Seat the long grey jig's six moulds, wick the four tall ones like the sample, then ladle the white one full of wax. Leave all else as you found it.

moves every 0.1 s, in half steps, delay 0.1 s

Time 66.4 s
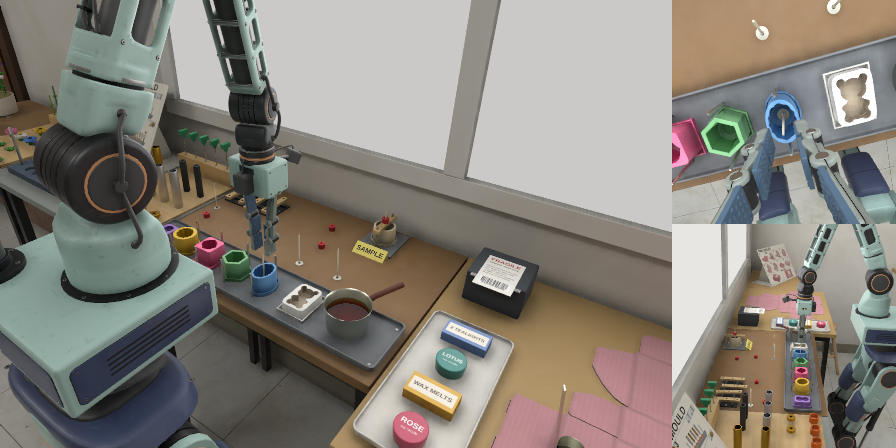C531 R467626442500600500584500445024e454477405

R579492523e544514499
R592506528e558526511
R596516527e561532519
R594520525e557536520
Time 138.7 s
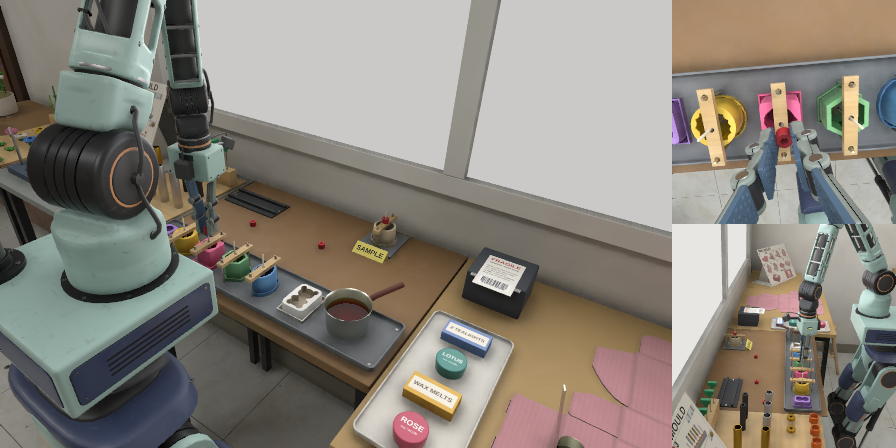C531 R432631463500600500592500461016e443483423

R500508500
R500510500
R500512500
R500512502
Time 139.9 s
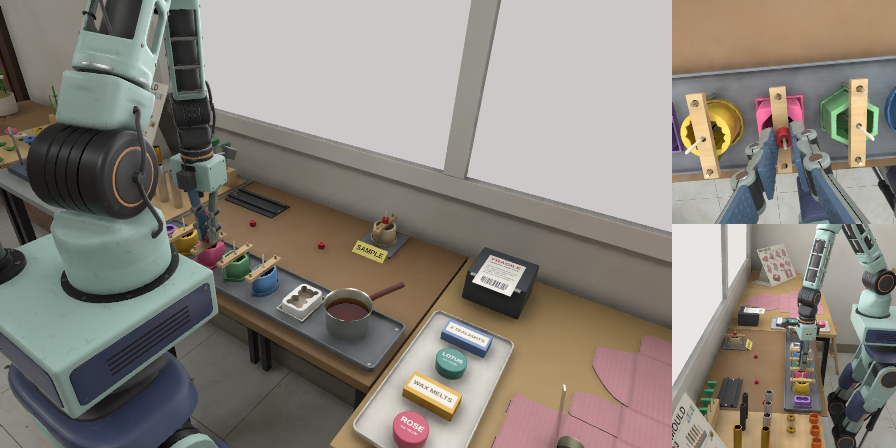C531 R432637463500600500592500461016e442486428

R500512502
hold
hold
R500500500
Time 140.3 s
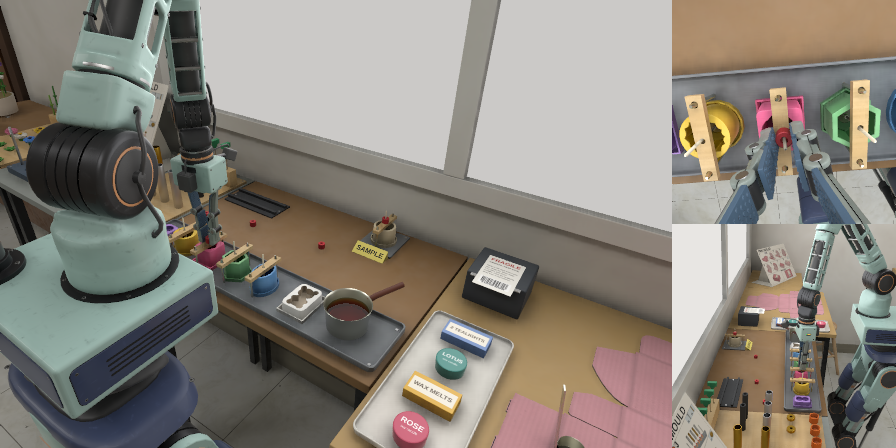C531 R432637464500600500592500461016e442487429

hold
hold
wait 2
R500502502500500500514
hold
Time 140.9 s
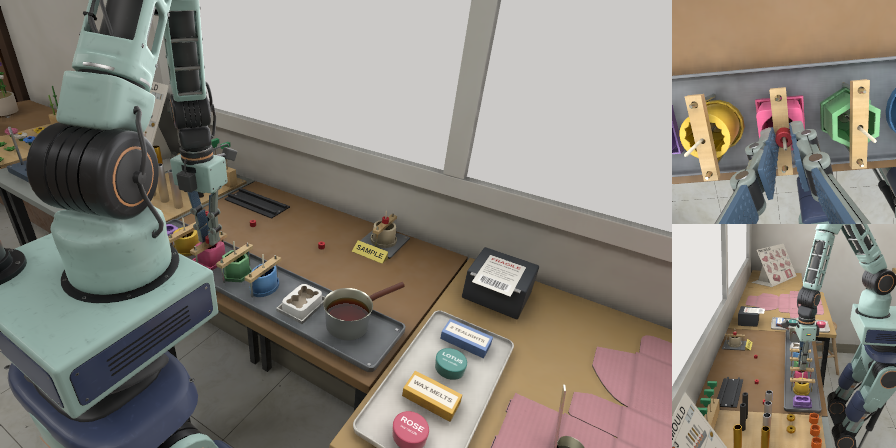C531 R432637464500600500592500461016e442487429

hold
hold
hold
hold
R500494500
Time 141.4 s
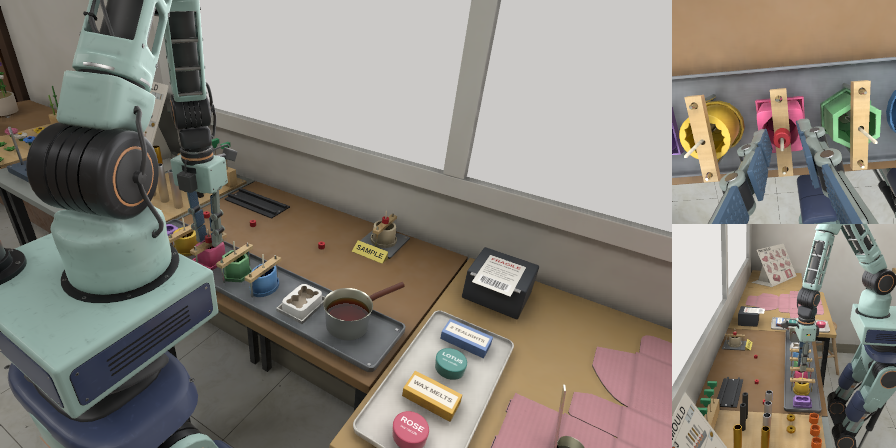C531 R432638464500600500592500461030e442487429

R500486498
R500468498
R498444498
R495440509500500500508
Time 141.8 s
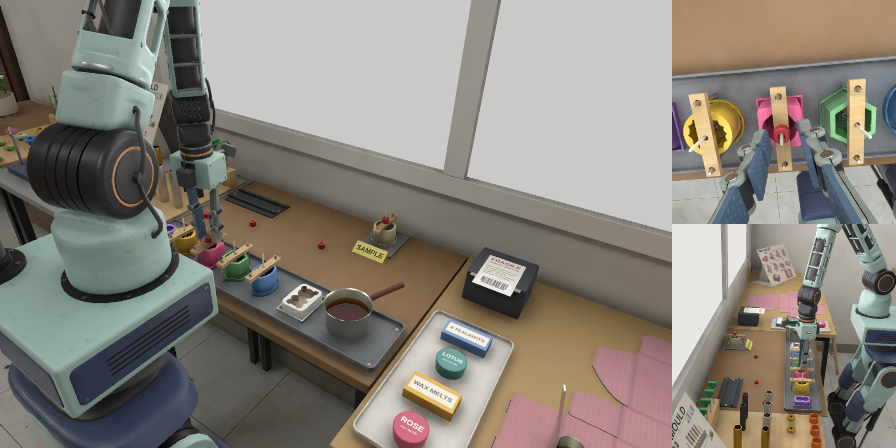C531 R432634464500600500592500461030e443485426

R491458525
R486486550
R480514571
R475532583
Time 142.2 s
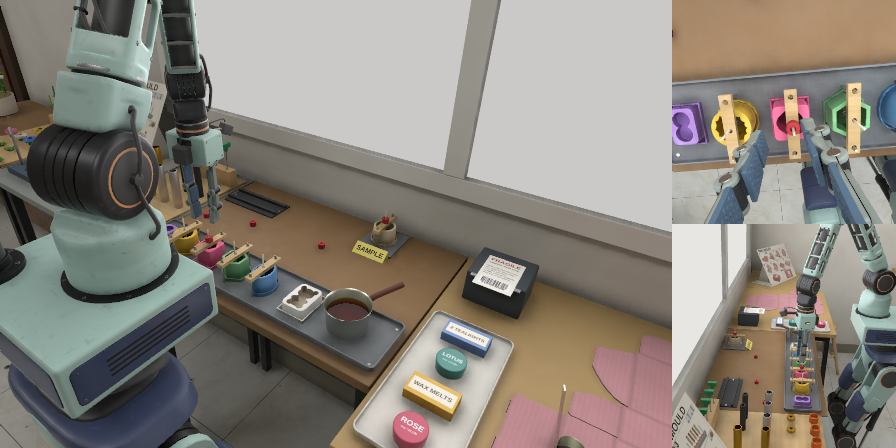C531 R430625469500600500592500461038e443482421

R474536588
R472536590
R474536590
R474536588
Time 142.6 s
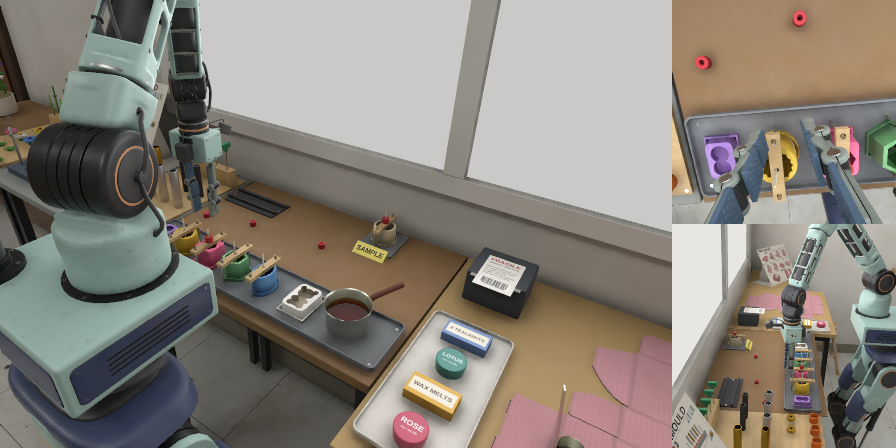C531 R424632488500600499592499461038e441493436

R472536590
R473534584
R480528571
R484520554
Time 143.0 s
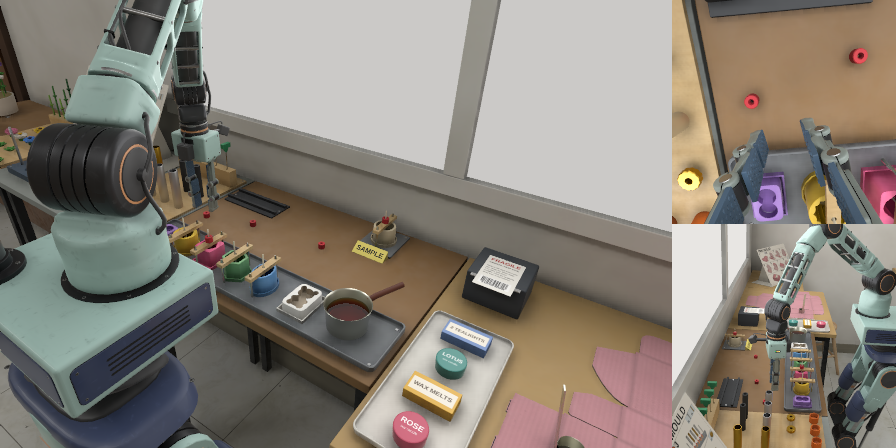C531 R418640507500600499592499461038e438507449

R490514535
R494508519
hold
hold
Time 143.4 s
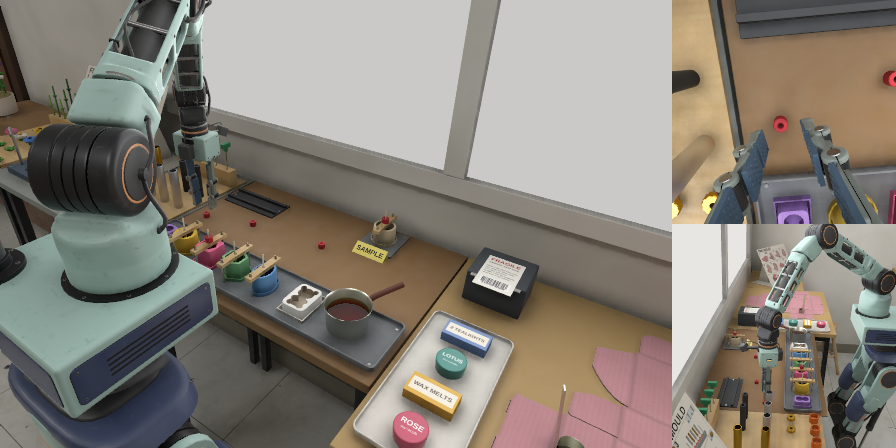C531 R416643515500600499592500461038e436514454

R500500500
hold
R500506500500500500494
R500516502
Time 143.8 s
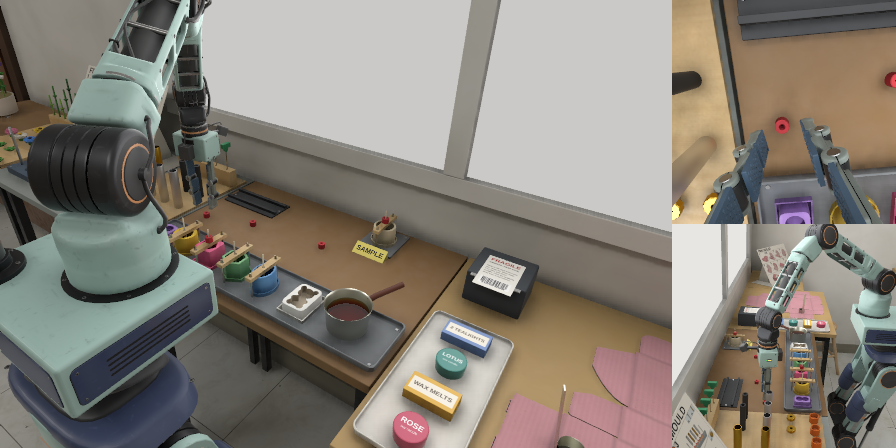C531 R416643515500600500592500461038e436514453

R498528504
R498534502
R500532500
R500522502
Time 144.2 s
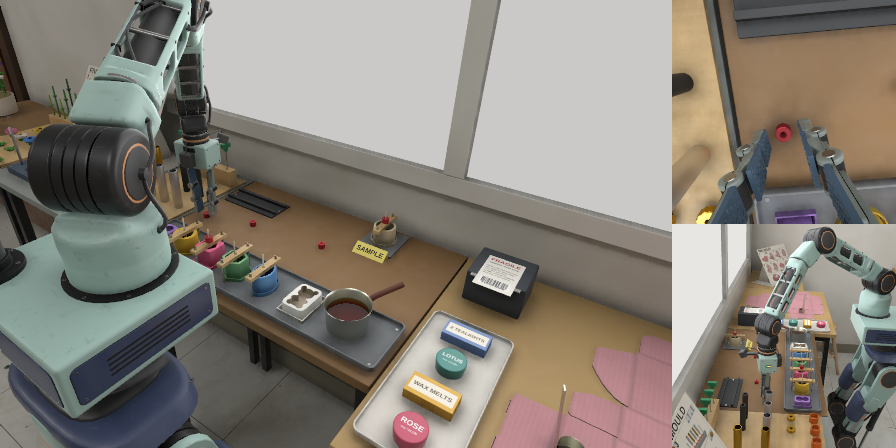C531 R416650516500600500592500461032e435519456

R500512500
hold
hold
R498500500500500500477
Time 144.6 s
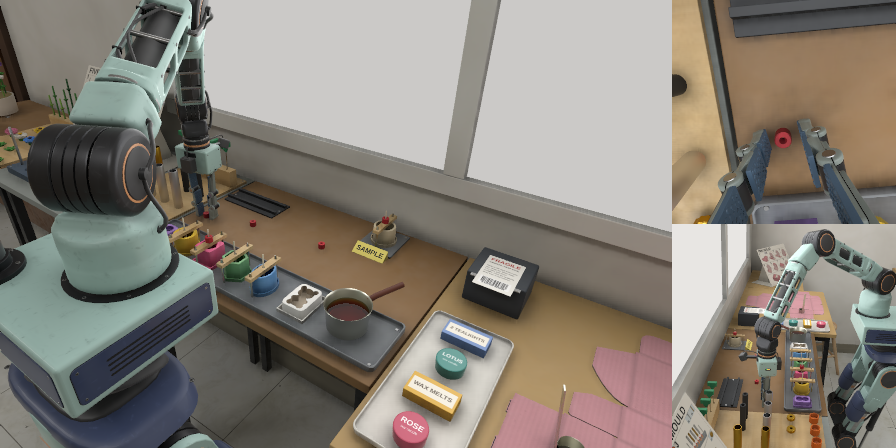C531 R416652516500600500592500461032e435520457

R498500500
hold
hold
hold
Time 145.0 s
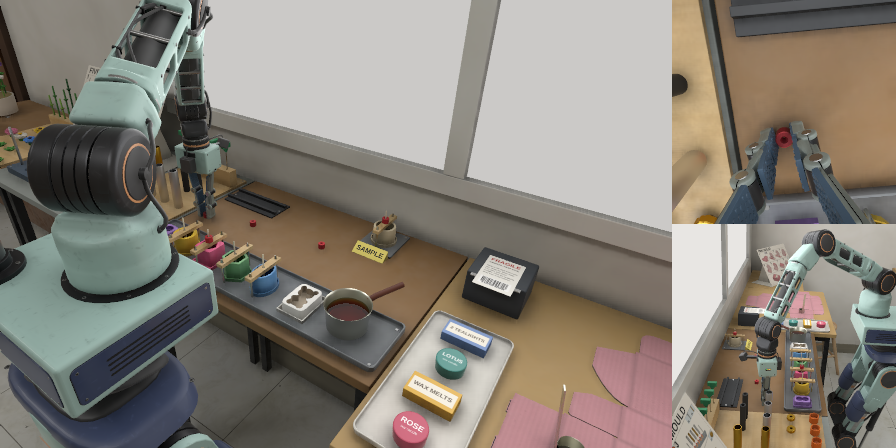C531 R415652516500600500592500461016e435520457

hold
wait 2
R500484500e511490495
R502466496e513476486
R501446478
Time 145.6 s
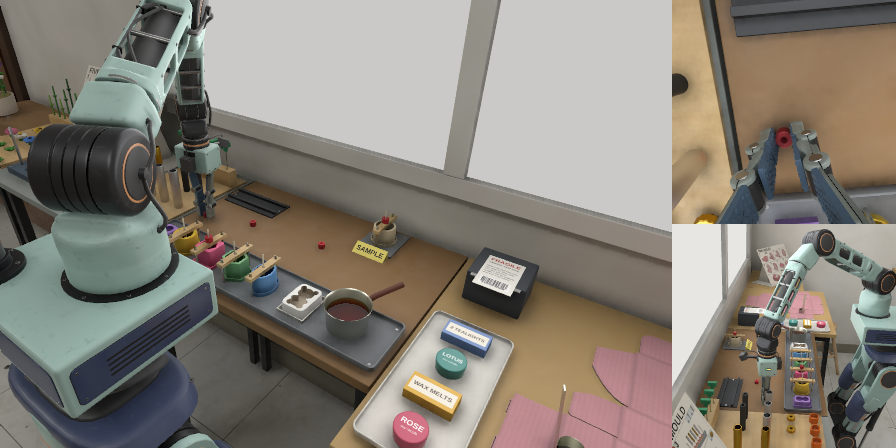C531 R415651516500600500592500461016e436519456

R501434456
R500432432500500500500
R500442413
R501452403
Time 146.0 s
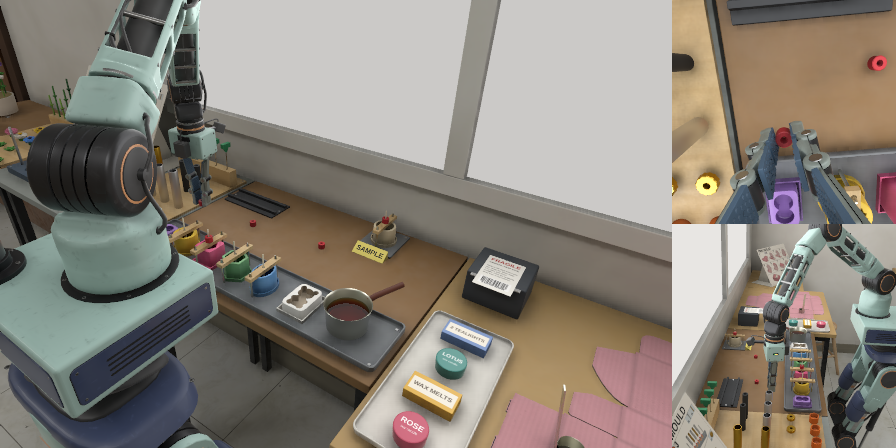C531 R416638507500600501592500461016e437505448

R503458401
R502466411
R501472423
R500480446
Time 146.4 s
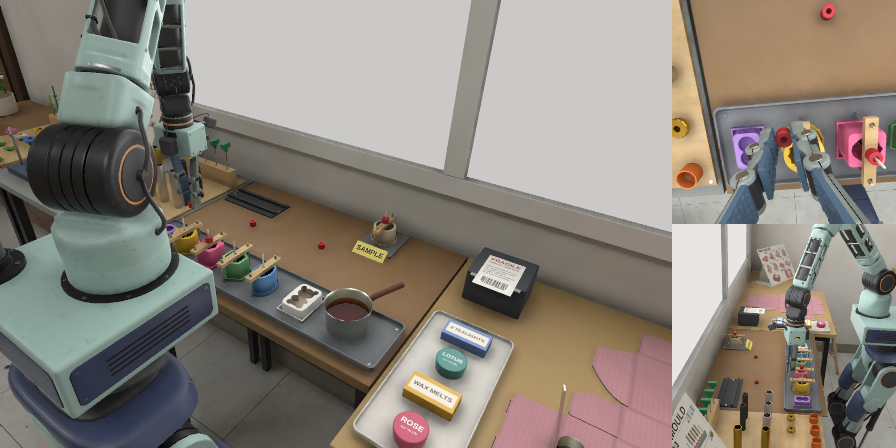C531 R416627485500600501592500461016e436488431

R500488468
R500494486
hold
hold
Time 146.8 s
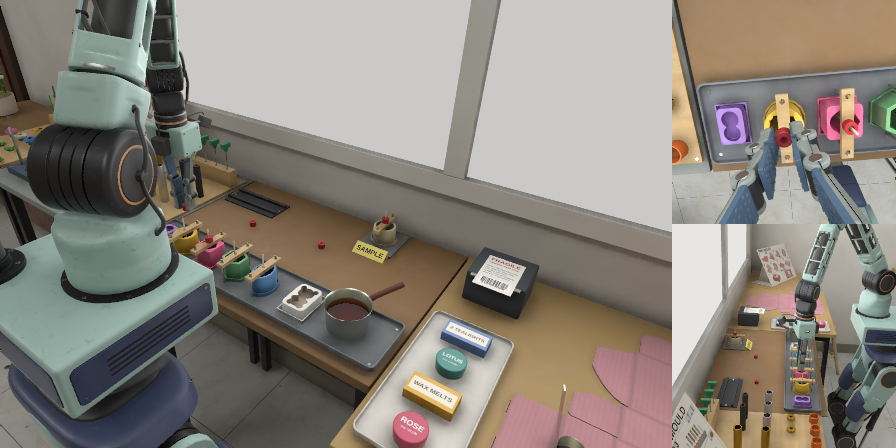C531 R416625478500600500592500461016e436485428

hold
hold
R495504495
R491508491
R491512489
